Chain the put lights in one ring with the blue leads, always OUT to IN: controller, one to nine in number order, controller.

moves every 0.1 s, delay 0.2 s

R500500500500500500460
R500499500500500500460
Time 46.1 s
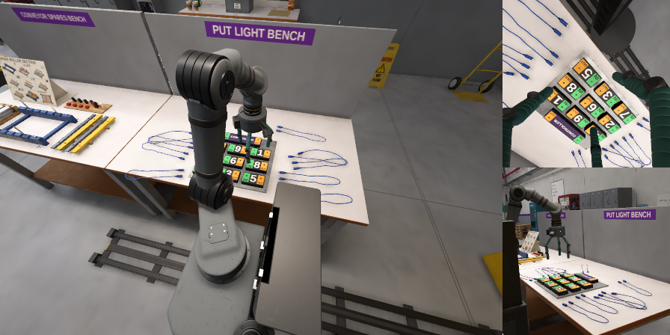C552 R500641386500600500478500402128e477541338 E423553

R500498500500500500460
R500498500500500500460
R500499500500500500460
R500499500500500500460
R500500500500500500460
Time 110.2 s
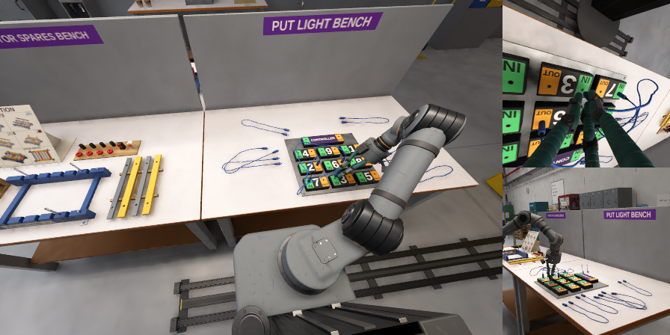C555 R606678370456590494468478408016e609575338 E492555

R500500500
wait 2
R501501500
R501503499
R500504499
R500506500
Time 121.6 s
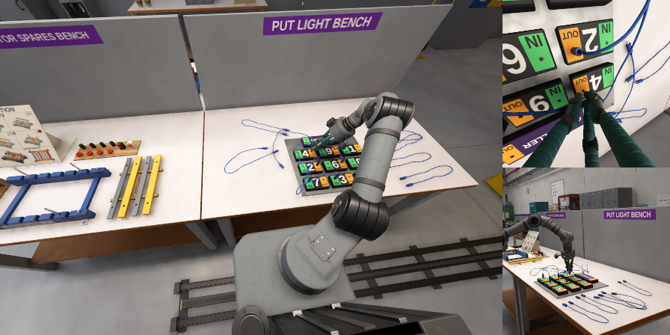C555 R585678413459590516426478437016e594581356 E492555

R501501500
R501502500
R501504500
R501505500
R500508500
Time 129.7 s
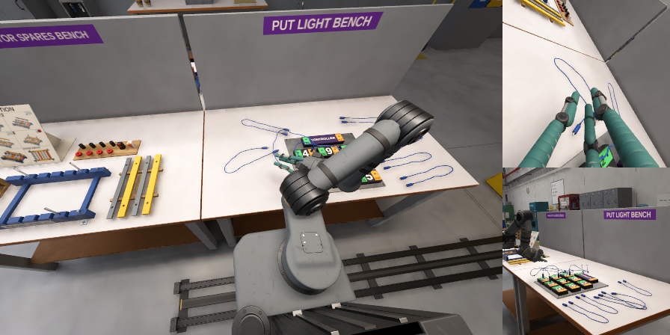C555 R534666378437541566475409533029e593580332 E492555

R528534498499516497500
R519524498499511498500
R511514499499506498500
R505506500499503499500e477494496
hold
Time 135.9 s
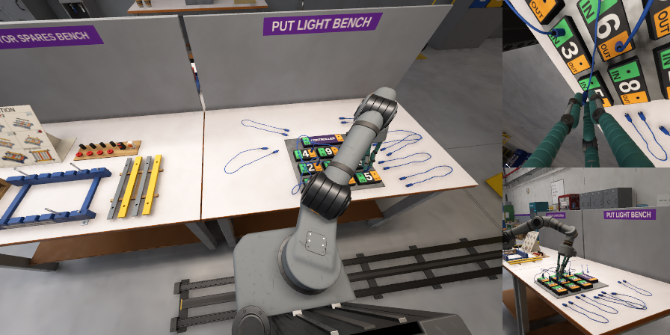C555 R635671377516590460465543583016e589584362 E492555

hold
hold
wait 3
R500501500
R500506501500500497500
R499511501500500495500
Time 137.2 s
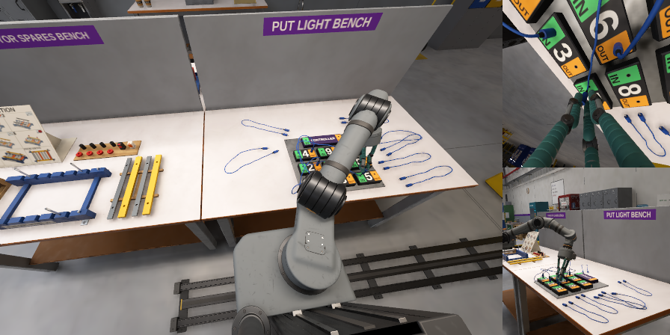C555 R635677377524589460469546583016e585586365 E492555

hold
hold
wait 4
R496503497
R494504494
R494506495
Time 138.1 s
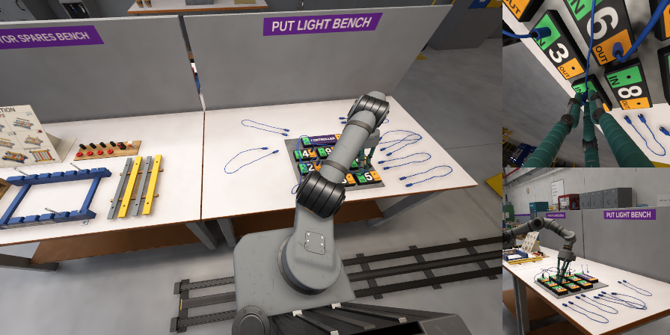C555 R635679376525589461469546583016e585585364 E492555

R496507499
R499506505
R502505510
R503505515
R504504516
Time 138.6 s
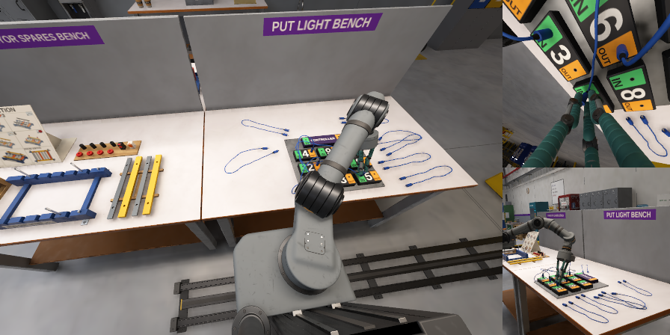C555 R635679377525588460470546583016e585587365 E492555

R505503513
R505502508
R502501499
R499499490
R497499488
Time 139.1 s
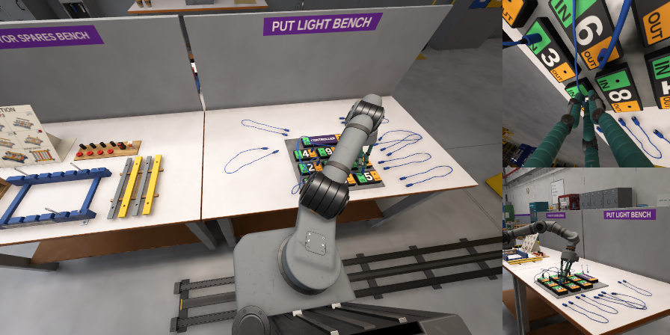C555 R636680381524589460469546583015e586591367 E492555

R496500489
hold
hold
hold
hold
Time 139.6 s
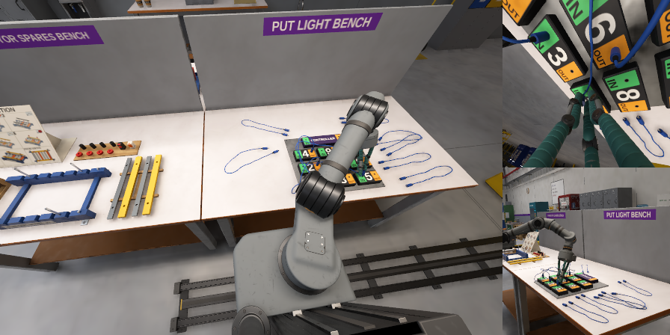C555 R635679378524589461469545584014e585586365 E492555

R500501498
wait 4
R501501498502500501500
R501500498505500502500
R501499497508501504500
R501499497511501506500
R501499498513500508500
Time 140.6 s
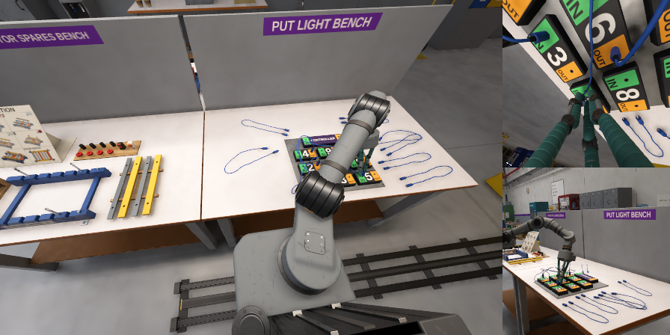C555 R635679378523591466468540586014e585582362 E492555

R500499499514500508500
R499499500514500507500
R499500500512500506500
R500501500508500505500
R501502500505500503500
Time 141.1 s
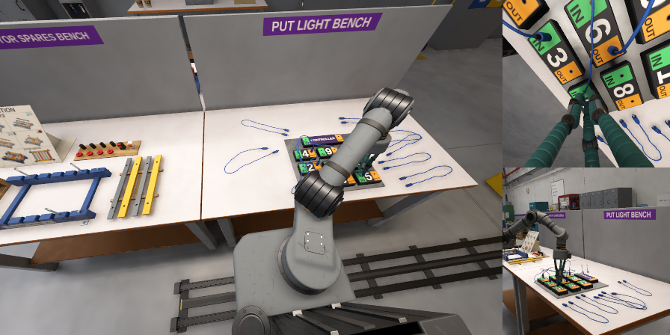C555 R635678377512599488465516592014e589572352 E492555

hold
R499502500
hold
hold
hold
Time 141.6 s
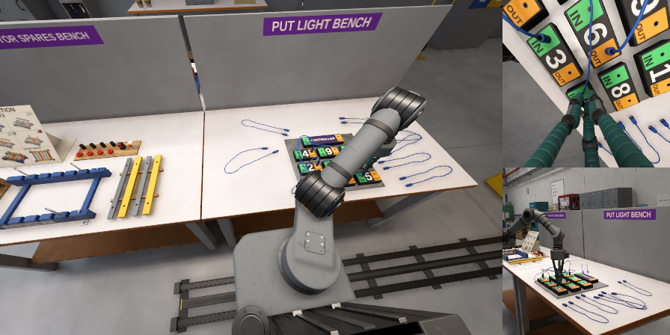C555 R635678377510599494465509593014e591571350 E492555

hold
hold
R499502500502500502500
R499501500504500504500
R500500500508500507500
R500500500511500509500
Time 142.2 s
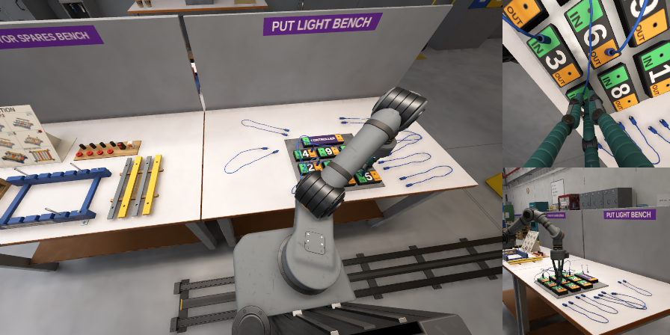C555 R635678377507600497464506593012e592571349 E492555

R502499501511501508500
R501501501510500507500
R500503501506500505500
R500503500
R500501501501500501500
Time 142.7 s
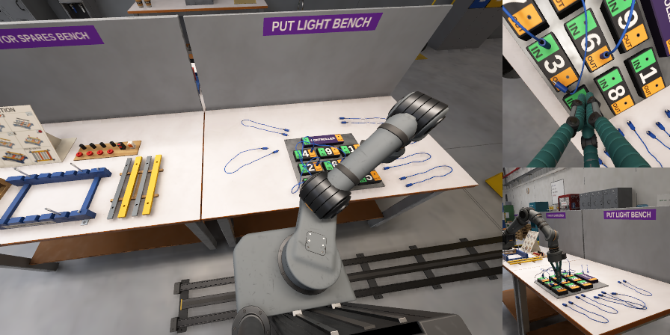C555 R635679377495599513465486593003e599570342 E492555

R500500500
hold
hold
hold
R498493500499500500526
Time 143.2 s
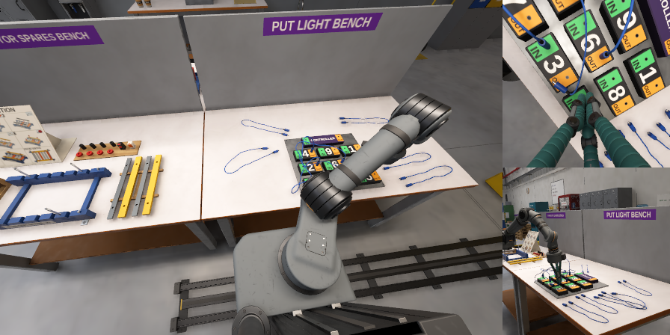C555 R635679377494599514466485593003e599571342 E492555

R496484499499500502500
R492471498498501504500
R488462496496502507500
R478463494493503511500
R469471492490504515500
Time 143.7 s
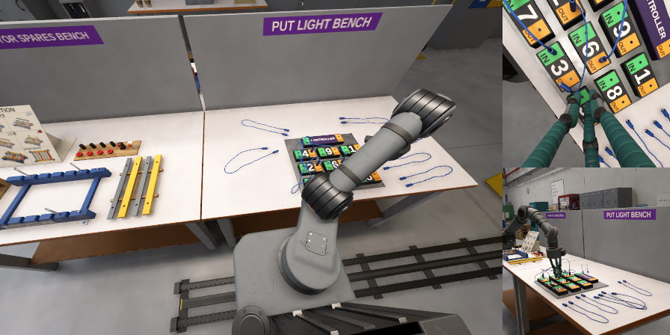C555 R632668376488599511468486594028e597566340 E492555

R459484490487504519500
R452495488484505521500
R448500487482506522500
R446501487482505523500
R446500486481505522500
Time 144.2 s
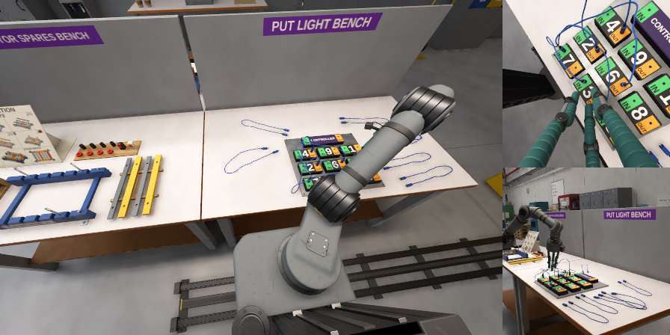C555 R610659370457590490479501598029e599569344 E492555

R447499486481504521500
R452496488483503519500
R458493489485502516500
R469493492489502511500
R481495495494501507500
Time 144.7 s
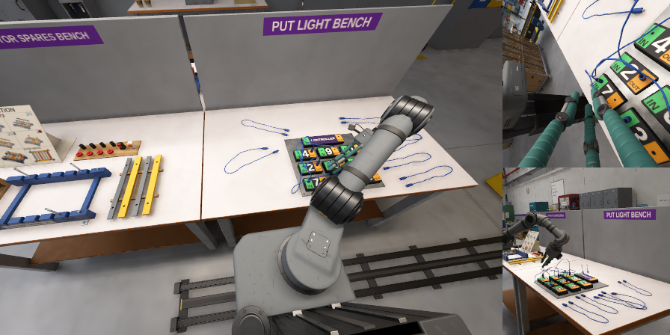C555 R583658364428562469481525595029e601579352 E492555

R491497498497500503500
hold
hold
hold
hold
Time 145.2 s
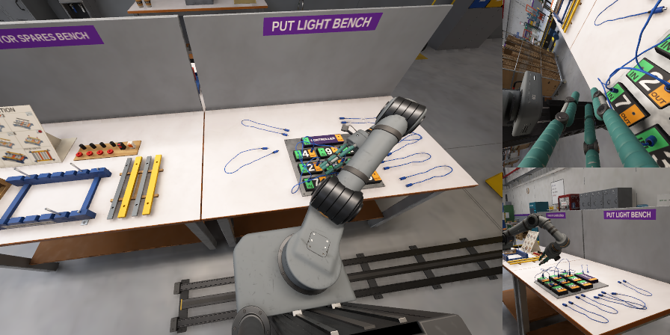C555 R578656363424556466480529593029e600580354 E492555

B500497500
B500488500
B500476500
R503501500 B500463500
B499453500
B499444500
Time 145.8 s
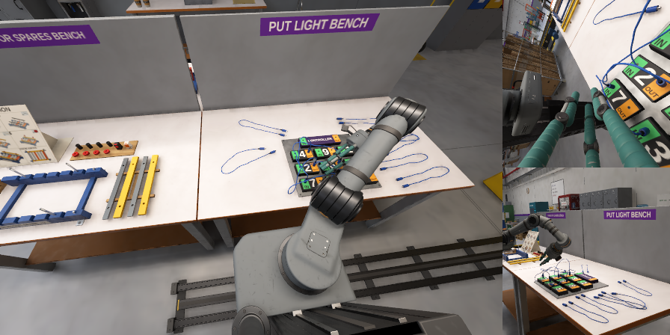C555 R579656363425556466480529594029e601580354 E492555

B500439500
B499436500
B499437500
B500440500
B499445500
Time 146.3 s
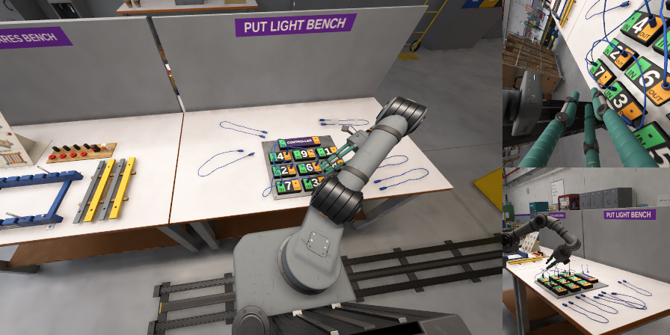C555 R578657363424556466480529594029e600580354 E492555

B499453500
B500463500
B500475500
B500487500
hold
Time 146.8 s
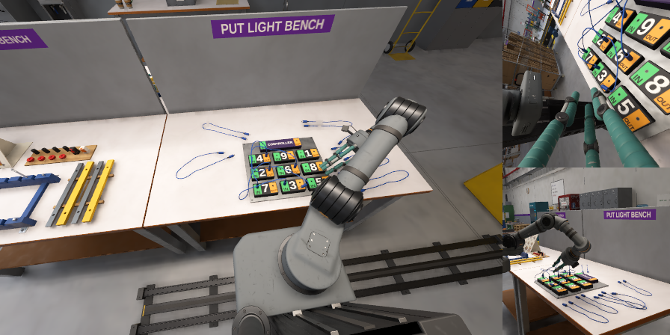C555 R578657362424556466480529594029e600581353 E492555

hold
hold
hold
hold
hold
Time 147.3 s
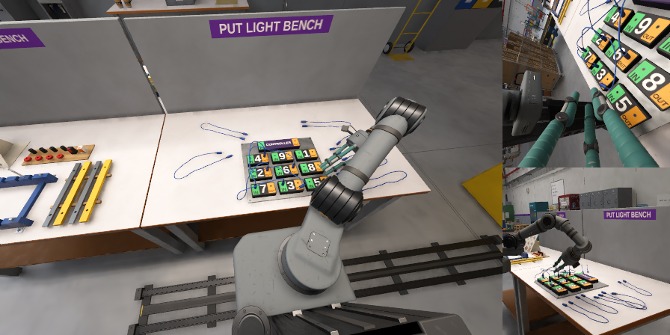C555 R578656363424556466480529594029e600580353 E492555

hold
R499506500
R499513500
R498522500
R497528500
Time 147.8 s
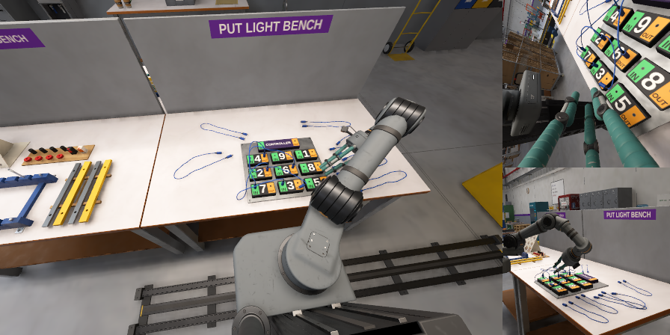C555 R578659362424556466480529593029e601582354 E492555

R497524500501501500500
R498516500501501500500
R500508500
R500503500
hold
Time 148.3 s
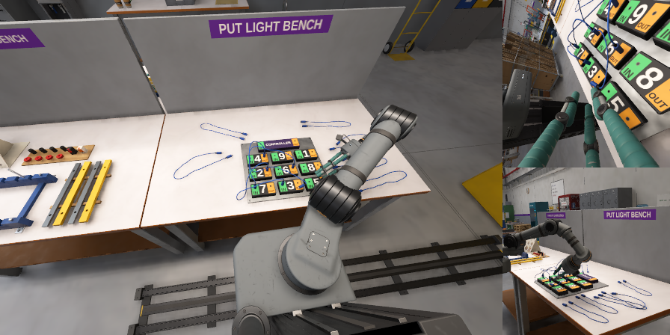C555 R577670362424555467481529594029e602589356 E492555

hold
hold
R497502500500500500497
R492506499500500500497
R485511497
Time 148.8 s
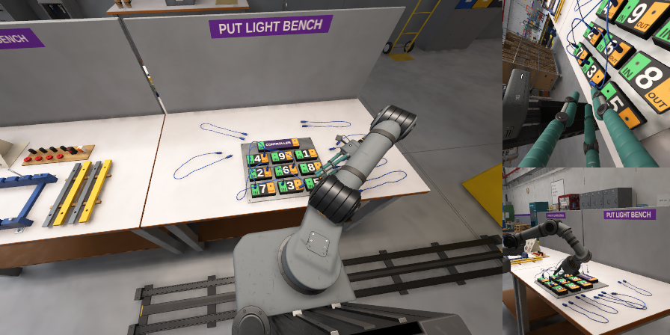C555 R576670362424556467481529594028e602589356 E492555

R481514496
R478516496
R479516497500500500500
R484512497
R491507498500500500500
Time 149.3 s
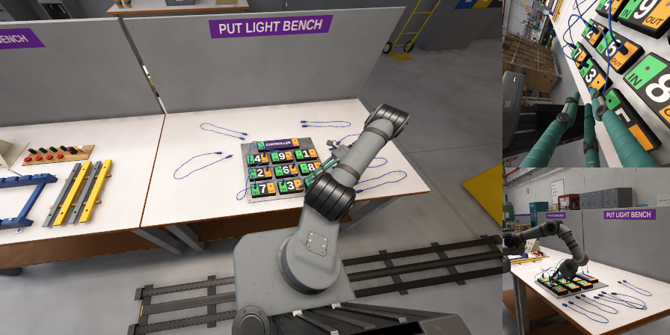C555 R566678361423555467481529594026e597590359 E492555

R496503499
R499501500
hold
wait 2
R499502499
R499504499
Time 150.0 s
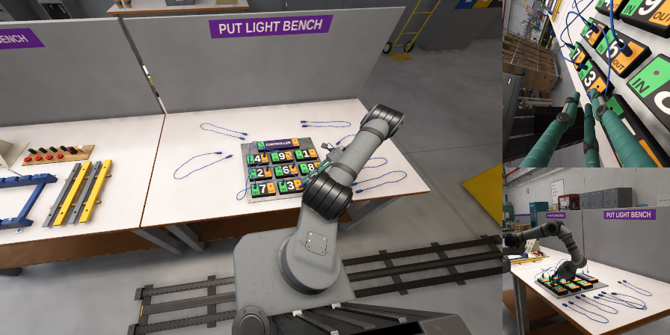C555 R564680360423555467481529594026e596591360 E492555

R498505499
R498505499
R498504499
R498504500
R498504500
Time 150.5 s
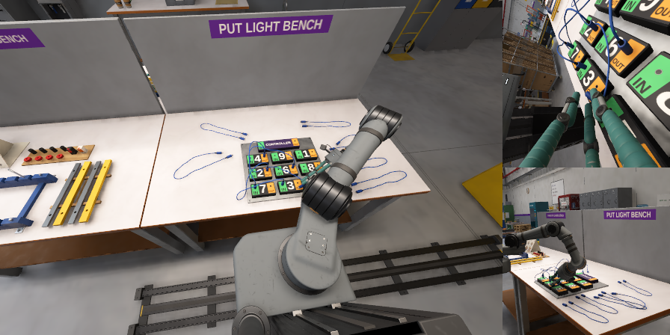C555 R563682359423555467481529594026e596592360 E492555

R498504499
R498504498
R498504499
hold
R500500500
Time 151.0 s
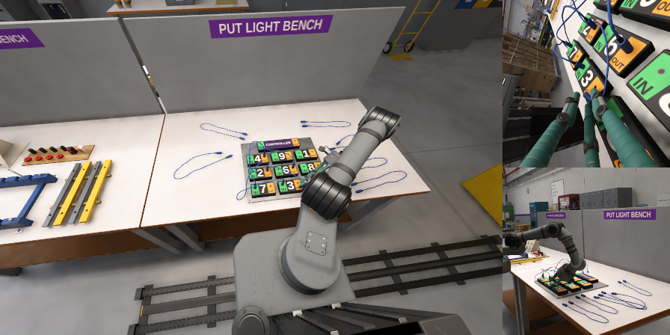C555 R562684359423555467481529594026e596594361 E492555

hold
hold
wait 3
R500500500500500500481
hold
hold
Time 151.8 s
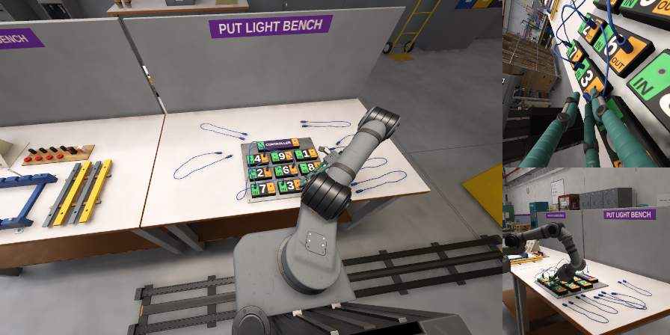C555 R562684359423555467481529594025e596593361 E492555

hold
hold
hold
hold
hold
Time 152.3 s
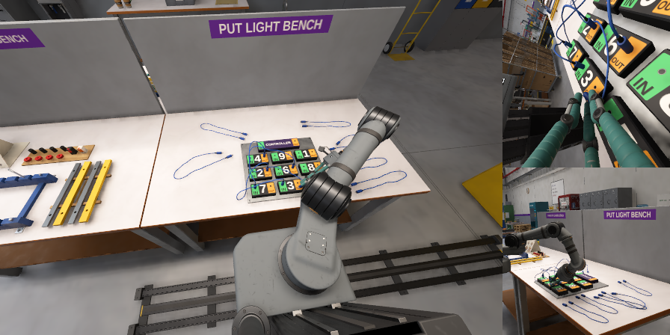C555 R562684359423555467481529594017e596593361 E492555

hold
hold
R500496500
R500491500502498500500
R501485501507493501500
R502479502513488502500
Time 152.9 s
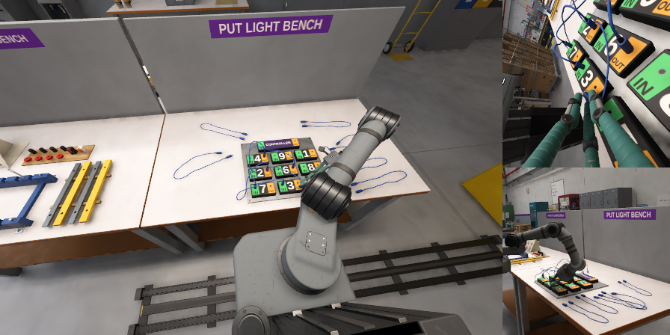C555 R562683359424555467480529594017e595591360 E492555

R503475502520481503500
R504474502526475504500
R504475502529472504500
R505475503530471504500
R505477503529471505500
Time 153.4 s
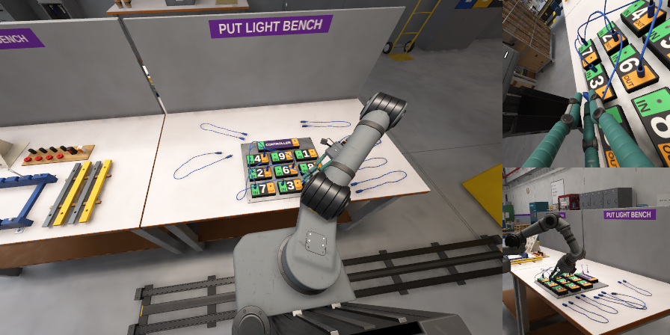C555 R563671360433565465450494586017e588574358 E492555

R505480503529472505500
R507486503530472505500
R508492503530472504500
R508497504530472504500
R508499505530472504500
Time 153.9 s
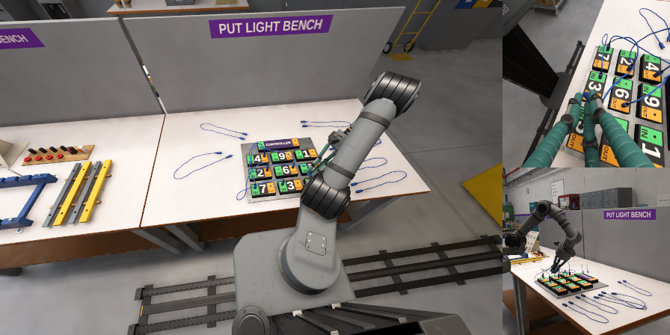C555 R567660362445579474418454532017e580559348 E492555

R509501505529472504500
R509504504529473504500
R508510504528474504500
R507515503527475503500
R506519503525477503500
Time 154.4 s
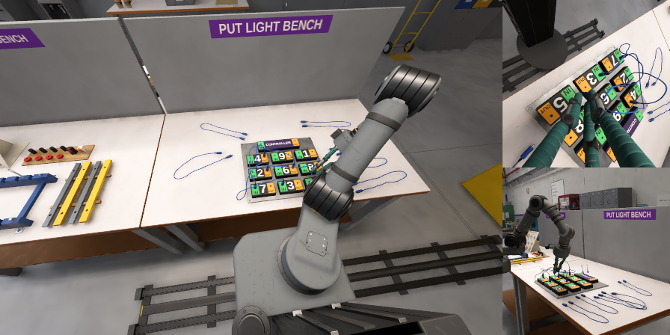C555 R571661364448585492423450461017e583555341 E492555

R505520503522480503500
R504515502516486502500
R503509501510491500500
R501504500505495499500
hold
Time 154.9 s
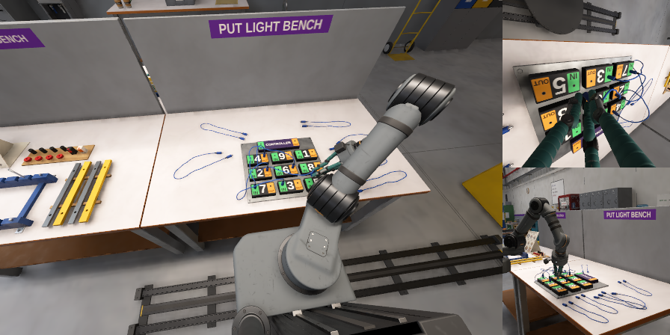C555 R574670365444583506446469421017e591559341 E492555

hold
hold
hold
R500506500501500502500
R499512500502500503500
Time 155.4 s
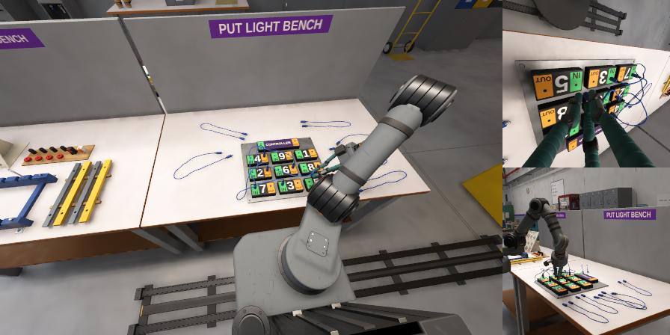C555 R574671366445583506448472419017e591559341 E492555

R500517499503500503500
R500518499503500503500
R500514499
R501508500
hold
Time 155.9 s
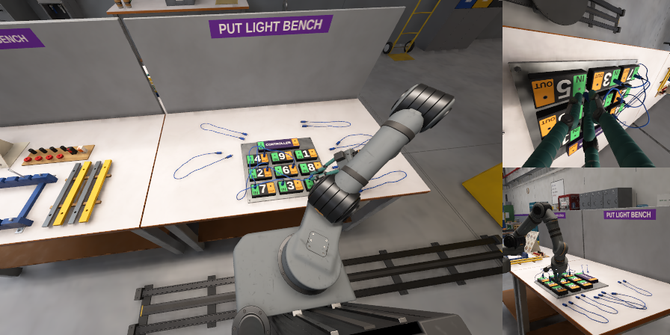C555 R573679365440579510450472418017e598567343 E492555

hold
hold
hold
hold
R500502500
R501503499
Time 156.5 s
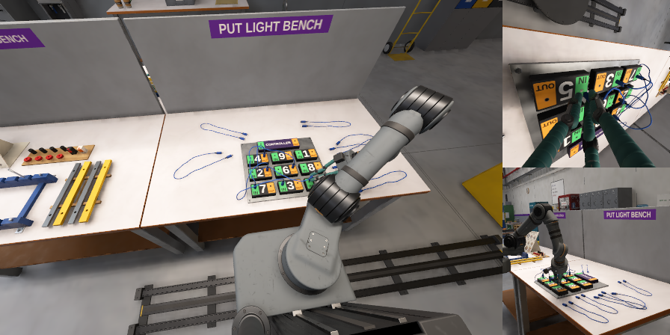C555 R574680365441580510450473418017e598567343 E492555

R501504499
R501506500
R500508500
R501510500
R501511499
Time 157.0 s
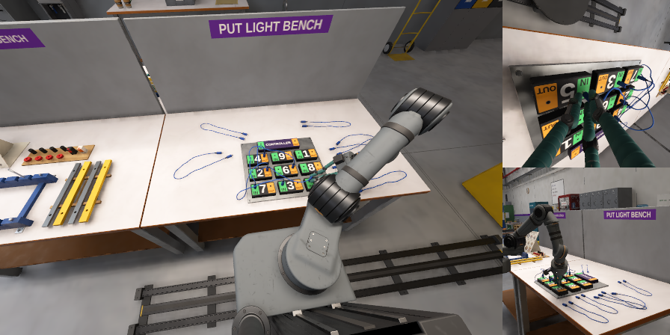C555 R574682365440579510450472418017e600569344 E492555

R501512499
R501511500
hold
hold
hold
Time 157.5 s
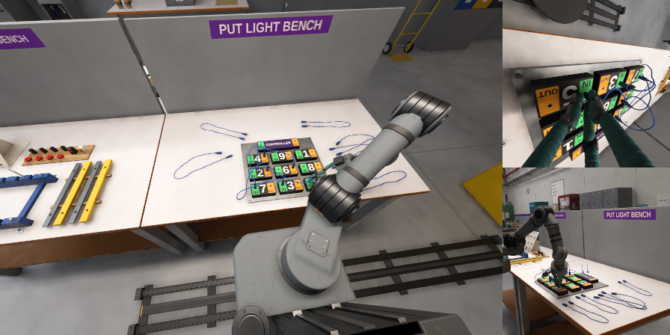C555 R574684365439579510450472418017e601571345 E492555

R500505500499499498512
R500502500
R499500500500500498500
R499499500
R502496499
R505490499
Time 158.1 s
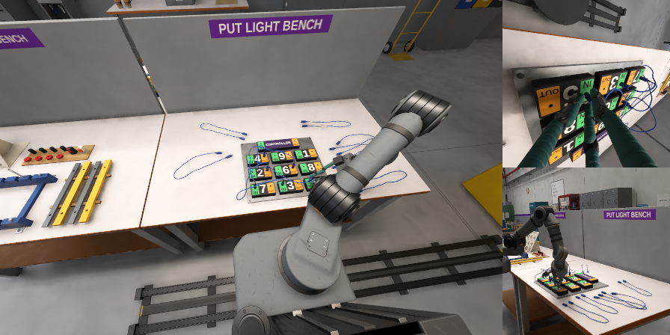C555 R574683365440580510450473418028e600570344 E492555

R508479499
R507470499498498500500
R498461499495494499500
R486457501491490497500
R474462504487486494500
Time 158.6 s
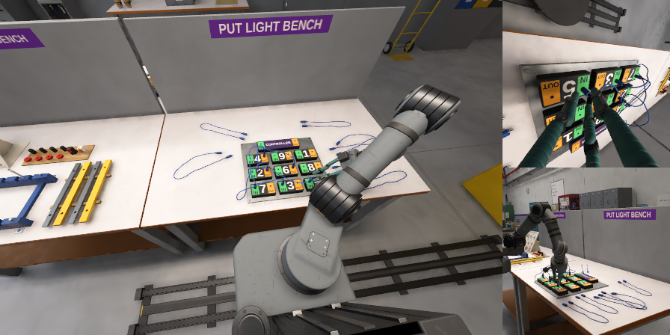C555 R577673364441580508451472418030e595561340 E492555

R467471506483482492500
R466484507482480489500
R469496508483479486500
R470501510485480483500
R471502513488481481500
